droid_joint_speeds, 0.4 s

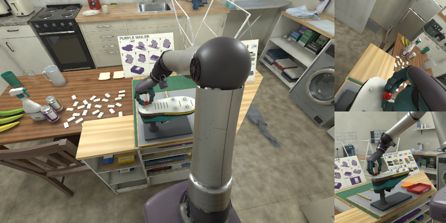R joints 13 26 9 92 38 60 -97, 536 65 231, -1 0 -100, 28 96 0, 21, tips 16 29 124, 24 65 126, 6 65 125, -10 41 63, -22 40 57. Torso joints 751. Base. Camera 16 129 754, 62 -20 -76, -31 -95 0

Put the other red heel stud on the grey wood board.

[-0.57, -0.35, -0.37, 0.47, -0.36, -1.06, 1.77, 0.78, 0.000, 0.000, 0.000, 0.000, 0.000, 0.000, 0.000, 0.000, 0.000, 0.000, -0.005, 0.006, 0.001, -0.001, 0.003, 0.000, 0.000, 0.000, 0.000]
